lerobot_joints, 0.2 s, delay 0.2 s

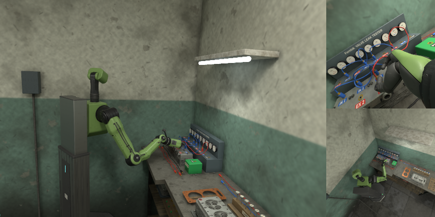R joints 13 27 102 -50 101, 643 -337 929, 82 34 -46, 38 -92 -1, 14, tips 17 27 106, 18 68 108, 7 44 68, -11 42 59. Torso joints 666. Base. Camera -708 -1417 1513, 71 68 -16, 70 -72 5
{"j1.pos": 12.8, "j2.pos": 26.7, "j3.pos": 101.6, "j4.pos": -50.4, "j5.pos": 101.2, "grip.pos": 15, "thumb_x.pos": 17.1, "thumb_y.pos": 26.7, "thumb_z.pos": 105.7, "index_x.pos": 17.5, "index_y.pos": 67.5, "index_z.pos": 107.6, "middle_x.pos": 6.6, "middle_y.pos": 43.9, "middle_z.pos": 67.9, "ring_x.pos": -10.7, "ring_y.pos": 42.3, "ring_z.pos": 59.4, "t1.pos": 666.3, "forward.pos": 0.0, "left.pos": 0.0, "turn_left.pos": 0.0}

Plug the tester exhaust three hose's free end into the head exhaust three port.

{"j1.pos": 10.6, "j2.pos": 33.1, "j3.pos": 112.4, "j4.pos": -57.3, "j5.pos": 80.6, "grip.pos": 15, "thumb_x.pos": 17.2, "thumb_y.pos": 26.6, "thumb_z.pos": 106.7, "index_x.pos": 17.3, "index_y.pos": 68.4, "index_z.pos": 107.6, "middle_x.pos": 6.6, "middle_y.pos": 43.3, "middle_z.pos": 73.7, "ring_x.pos": -10.2, "ring_y.pos": 40.5, "ring_z.pos": 65.0, "t1.pos": 666.3, "forward.pos": 0.1, "left.pos": 0.0, "turn_left.pos": 0.0}
